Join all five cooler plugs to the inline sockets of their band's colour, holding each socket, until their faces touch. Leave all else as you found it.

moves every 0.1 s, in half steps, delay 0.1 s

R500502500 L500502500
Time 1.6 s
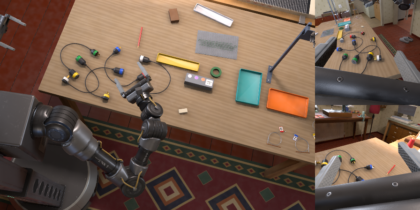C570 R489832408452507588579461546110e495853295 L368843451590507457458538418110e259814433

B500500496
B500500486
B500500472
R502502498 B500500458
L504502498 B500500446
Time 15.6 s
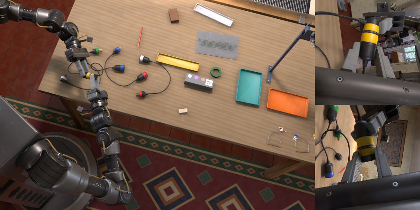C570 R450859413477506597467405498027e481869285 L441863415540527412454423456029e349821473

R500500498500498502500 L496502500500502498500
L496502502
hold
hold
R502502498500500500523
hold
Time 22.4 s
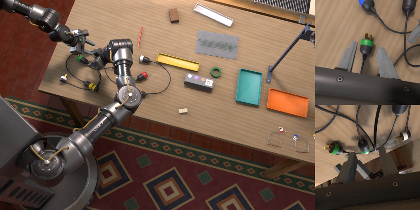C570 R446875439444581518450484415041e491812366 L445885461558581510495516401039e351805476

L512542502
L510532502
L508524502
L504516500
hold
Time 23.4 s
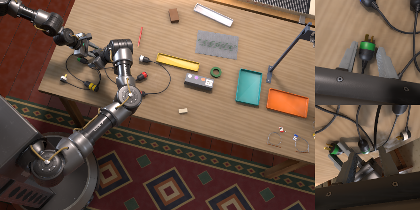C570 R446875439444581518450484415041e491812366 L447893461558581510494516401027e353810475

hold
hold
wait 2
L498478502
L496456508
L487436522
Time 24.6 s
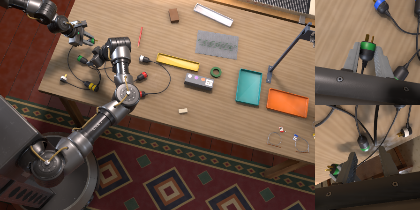C570 R441874443444581518450485415041e485811372 L442880473558581510494516401027e344802478

R461548534500502500500 L506524510
R481544517
R494528506
R498514500 L500500498
hold
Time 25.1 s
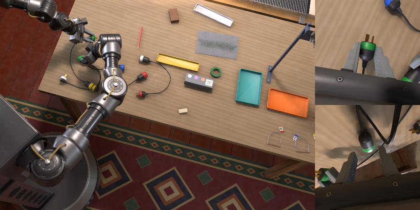C570 R435883449444581518450484415041e477814376 L442883476558581510494516401027e345803477

R500502500
hold
hold
hold
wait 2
R494518500
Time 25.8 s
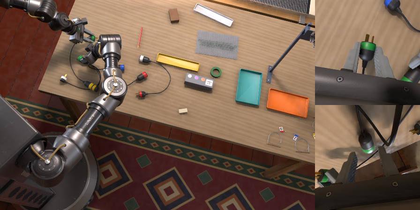C570 R434883449444581518450485415041e477814376 L442883476558581510494516401027e345803477

R488536502
R484542501
R486536503
R490528502
R492520502
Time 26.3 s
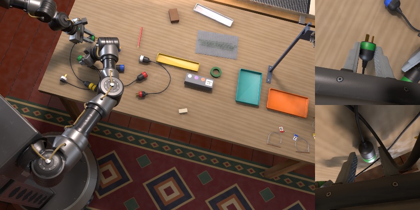C570 R431891450444581518450484415041e473818377 L442883476558581510494516401027e345803477

R498512500
hold
hold
R500502500500500500460
hold
hold
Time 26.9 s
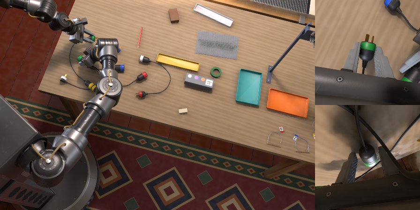C570 R431892450444581518450485415037e472819378 L442883476558581510494516401027e345803477

hold
hold
hold
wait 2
R504478498 L488480490502510500500
R512456496502500500500 L477460479502524500500
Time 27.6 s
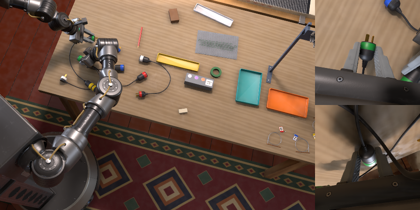C570 R431891450444581518450484415029e473819377 L442882475558581509492516402027e344803478

R532438495512504492500e570476461 L461446462504538500500e458452506
R548438492525508485500e595484438 L452450448508548500500
R564448491537512477500e601500420 L454472440510556498500
R564466493541514474500 L466498443508558496500
R544486500535512475500 L484524457506548494500
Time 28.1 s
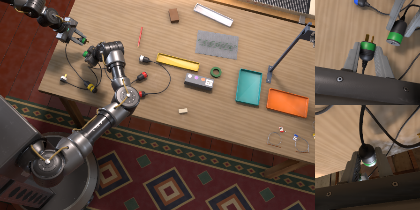C570 R445877448461581544442515420029e493817363 L431873462559580488450524417027e334795479

R518500505525508481500 L497534474504534494500
R502504506514504491500 L502528488502518496500
hold
hold
hold
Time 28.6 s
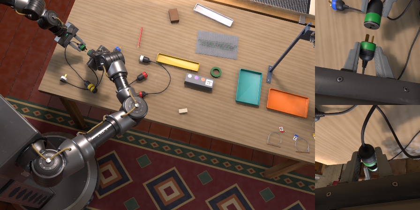C570 R446877449467579552441526423029e497820358 L432877459559579482442526423027e334798479

R500500500514498491500 L500498500488500508500
R500498502529496483500 L498496502475500515500
R502496500543496474500 L500492502465500523500
R504492500549496468500 L500492500461500526500
R502490500553498464500 L500490500457500530500
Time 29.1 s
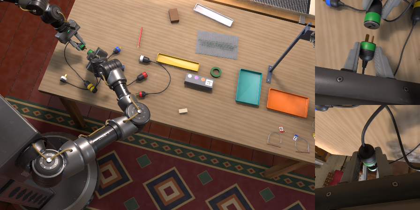C570 R446876449477568570450554432029e500826350 L431876460548580465440501420027e340796479

R500490500554500462500e506554448 L498490500457500532500
R498492500550502460500 L500492500461500534500
R498492500546504460500 L502494498465502535500
R500496500537506465500 L504496496473502529500
R500498498529506473500 L502498496481502519500
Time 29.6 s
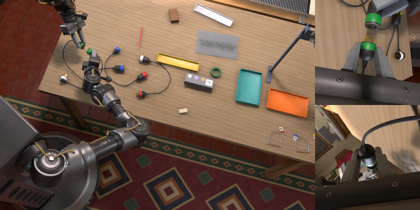C570 R446873449496539592473588461029e498840341 L432874460526575439445460427027e359795475

R498500500517504485500 L500500498490500512500
L498502500496500504500
hold
L500502500
hold
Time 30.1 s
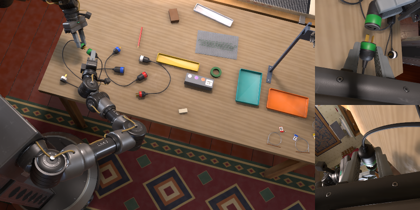C570 R446873449500533595478592468029e496843340 L432873459523573435447454429027e363794474

hold
R498500504 L502502498
R496500506 L504504494
R496500506 L504504494
R496502502 L504502496
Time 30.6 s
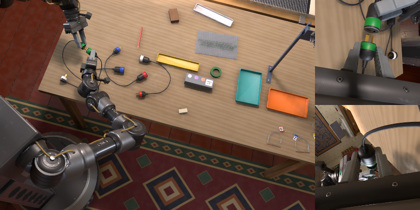C570 R445873450500533595478592468029e495843341 L432874459523573436447454429027e363795474

hold
hold
R500502500
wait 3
R500502502500500502500 L500502498500500498500
R498502504 L502502496
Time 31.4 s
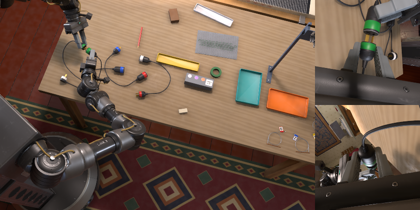C570 R445873450500533594477592468029e495843342 L433873458523573436447454429027e363795474

R496502504 L502502496
R494500504 L504502494
R492500506 L508502492
R492502508 L510502490
R488502512502498500500 L512502488500500498500
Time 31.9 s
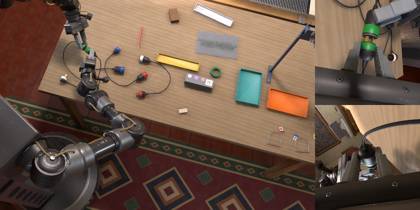C570 R444873451500533594477592468029e494844343 L434874458523573436447454429027e364795473

R486502511e495492516 L513502486498500498500
R483500513502496502500e495492516 L515500485496500496500
R481500513 L515500483
L513500486
R488498508 L508498488
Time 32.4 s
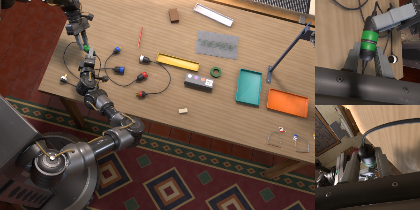C570 R443874452500533594477592468029e494843344 L435874457524573436448454428027e364795473

R492498504 L504498492498502496500
R496500500500498500500 L500500494498502498500
R500500496500500500500 L498502498
R502502498 L496502500500502500500
hold
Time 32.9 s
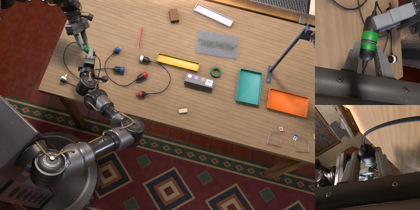C570 R443873451500533594477592468029e494843344 L435873457524573436447454429027e364795473

hold
hold
R504502498500502500521
hold
hold
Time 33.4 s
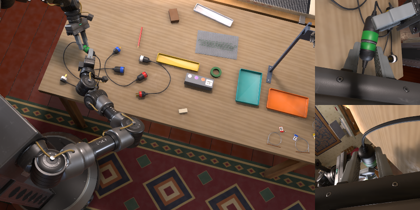C570 R443873451500533595477592468034e494843343 L434874457523573436447454429027e364795473

L500500502
hold
hold
R500498488
R499490468
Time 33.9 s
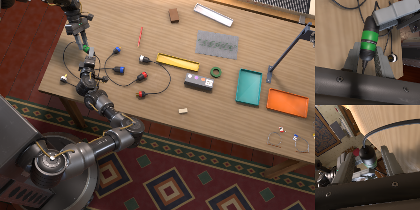C570 R443873450500533594477592468050e494843343 L434874457523573436447454429027e364795473

R502488454494502512500 L496504504502496498500
R504490454481508535500 L491506514510492494500
R507492464470516553500e533468483 L487512523518486489500
R507496472466520559500e526462499 L485516531529480483500
R509500478464524557500e515462517 L481526535535474479500
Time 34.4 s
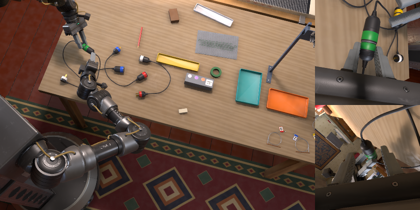C570 R444870441496548588449574457050e501839338 L432876461533579447451467420027e353796476

R511502482462526555500e507462530 L478536539541470476500
R511502484466526547500e503462536 L478548537539472476500
R511504486473520535500 L485560529529478481500
R508504490481514523500 L491564520518486489500
L496554510
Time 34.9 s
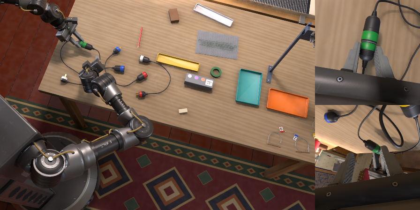C570 R447870437491566575420540455050e502832343 L428888469553582479466498406027e334805478

R502504500496502504500 L498538504
hold
R498502500
L500502500
R500502498
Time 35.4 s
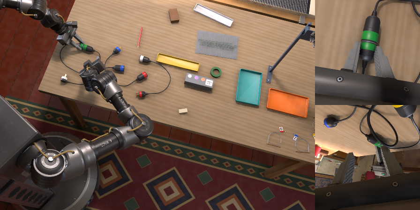C570 R447870437490567574419537455050e502831344 L428892469554582480466500406027e334807478

hold
hold
L500502500500500500513
hold
hold
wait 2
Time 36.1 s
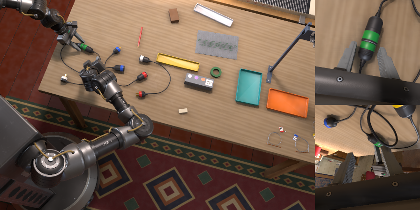C570 R447870437490567574419537455050e502831344 L428892470554582480466500406040e334807478

hold
R500494500 L496480500
R500488500 L492454502
R498480498 L492424504e478446507
R498478498 L490410504
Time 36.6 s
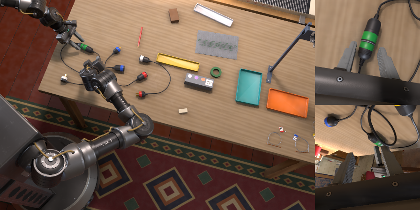C570 R447868437490567574419537455050e502829345 L427886470554582481466500406040e332802478

R500478498 L496406502
R502482500 L500416498
R500488502 L508446496
R500494502 L512476494
R500500502 L510498496
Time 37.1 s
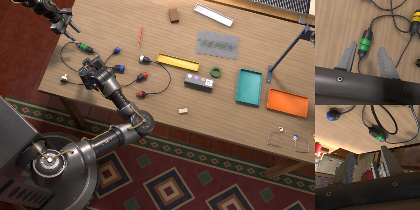C570 R447863437490567574419537455050e503826346 L427867469554582481466500406040e330792479

hold
hold
hold
hold
hold
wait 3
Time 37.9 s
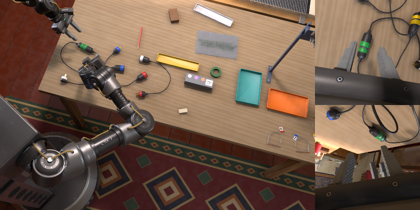C570 R447863437490567574419537455050e503826347 L428867470554582480466500406040e330792479

B500500497
B500500491
B500500482
B500500472
R502502498 L502502496 B500500462
L504502496 B500500453
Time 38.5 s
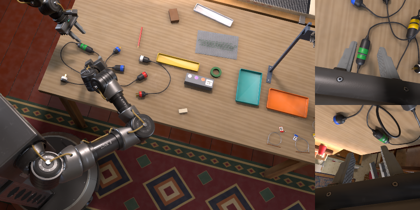C570 R455863431496567574416537462050e504826337 L438867465552582476459500409040e342792481

R502502498 B500500445
B500500437
B500500431
R502502496 B500500427
L500500498 B500500421
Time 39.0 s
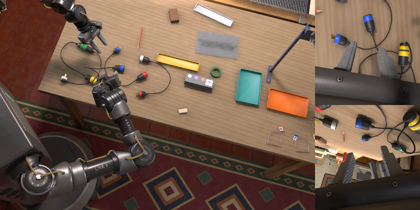C570 R474863412511567573410537479050e502826305 L464867448547582466442500419040e378792483

B500500417
B500500415
R500502498500502500500 B500500414
B500500415
L500502500 B500500415
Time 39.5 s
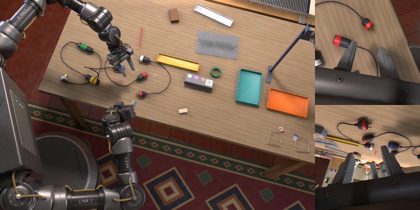C570 R494863376532567567407537508050e489826267 L496867414534582454420500439040e424792474

B500500417
B500500421
R500502500 B500500427
B500500432
B500500439
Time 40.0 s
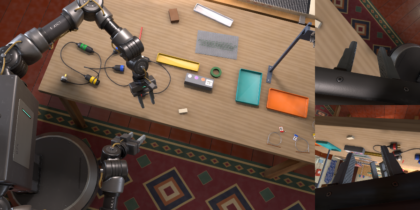C570 R503863336551567554414537535050e468826236 L516867371519582446406500467040e462792453

R498502502 L498502502 B500500447
B500500455
B500500464
R500502502 L500502502 B500500474
L500502504 B500500483
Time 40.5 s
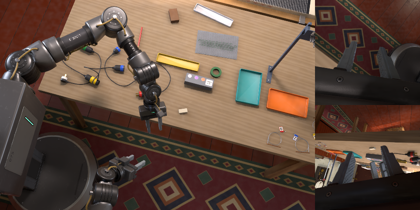C570 R503863317558567546420537547050e453826222 L520867350511582444402500480040e480792438

R500502504500498500500
L500502504 B506500499
B515500501
B527500501
L506506496 B538500500
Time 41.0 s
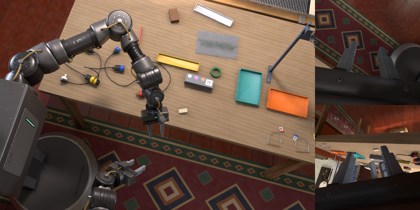C570 R505863314559567545421538548050e457826220 L524866347510582443402500482040e486792435

B547500500
B555500500
B561500501
B567500500
B570500500
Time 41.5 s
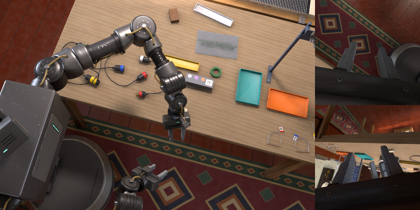C570 R536863308559567545421538548050e486826214 L554866340510582443402500482040e515792429

B570500500
B569500500
B566500500
B561500500
R500502500 B553500500
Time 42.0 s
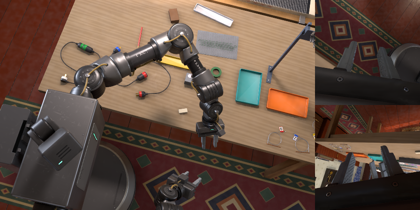C570 R567864301559567545421537548050e519826207 L586867334510582443402500482040e548792422

B545500500
B535500500
B525500500
B513500500
B504500501
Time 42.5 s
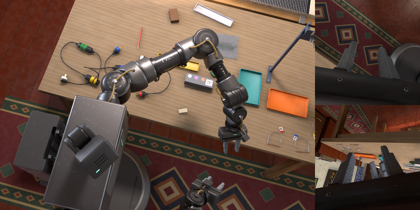C570 R587864297559567545421537548050e536826204 L605867330510582443402499482040e565792419

B500500506
B499500513
B499500520
R502504502 L502504504 B500500526
B500500533
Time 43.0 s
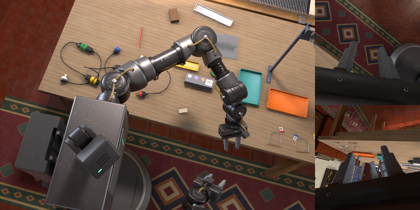C570 R587863303557567548419537545050e541826208 L604867336512582444402500478040e559792425

R500502502 B500500540
B500500546
B500500551
R500502502 B500500556
L500502502 B500500561
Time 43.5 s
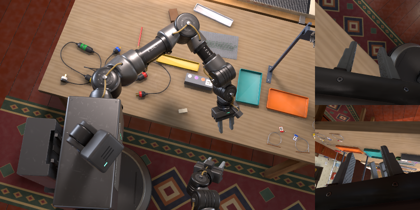C570 R586863324549567556413537532050e557826224 L598867360521582447407500463040e538792441

B500500567
L498502502500498500500 B500500570
B500500574
B500500578
B500500582
